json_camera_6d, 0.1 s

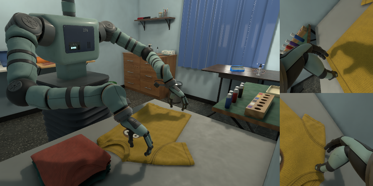R -1 186 542, 0 94 34, 84 18 -50, 50, tips 13 8 104, 18 71 105, 3 71 105. L 198 75 848, 0 94 34, -85 -19 50, 50, tips 13 -8 104, 18 -71 105, 4 -71 105. Base. Camera 398, 0 -94 -34
{"right": {"position": [-0.001, 0.186, 0.542], "rotation": [0.536, -0.291, 0.792, 0.844, 0.182, -0.505], "gripper": 0.050, "thumb": [0.013, 0.008, 0.104], "index": [0.018, 0.071, 0.105], "middle": [0.003, 0.071, 0.105]}, "left": {"position": [0.198, 0.075, 0.848], "rotation": [-0.533, 0.289, -0.795, -0.846, -0.187, 0.499], "gripper": 0.050, "thumb": [0.013, -0.008, 0.104], "index": [0.018, -0.071, 0.105], "middle": [0.004, -0.071, 0.105]}, "base": [0.000, 0.000, 0.000]}

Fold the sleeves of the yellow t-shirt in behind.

{"right": {"position": [-0.002, 0.197, 0.547], "rotation": [0.536, -0.291, 0.792, 0.844, 0.181, -0.505], "gripper": 0.050, "thumb": [0.013, 0.007, 0.105], "index": [0.018, 0.071, 0.106], "middle": [0.003, 0.071, 0.105]}, "left": {"position": [0.196, 0.086, 0.851], "rotation": [-0.533, 0.289, -0.795, -0.846, -0.187, 0.499], "gripper": 0.050, "thumb": [0.013, -0.008, 0.104], "index": [0.017, -0.071, 0.105], "middle": [0.004, -0.071, 0.105]}, "base": [0.000, 0.000, 0.000]}
